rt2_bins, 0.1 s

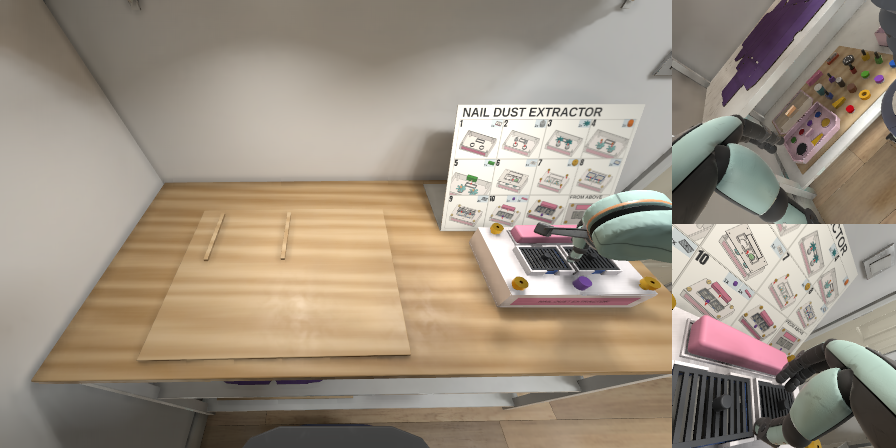R 459 -462 916, 0 -24 -97, 76 -63 15, 39, tips 13 15 104, 18 66 106, 3 67 105. L 70 331 469, 0 0 -100, -100 0 0, 81, tips 13 10 103, 18 -89 104, 3 -89 105. Base. Head 0 38. Camera 173 -1 1312, 66 0 -75, 0 -100 0

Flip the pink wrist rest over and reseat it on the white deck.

0 132 128 128 124 130 138 125 128 128 128 128 128 128 128 128 128 128 128 128 128 128 128 0 128 128 128 128 128 128 128 128 128 128 128 128 128 128
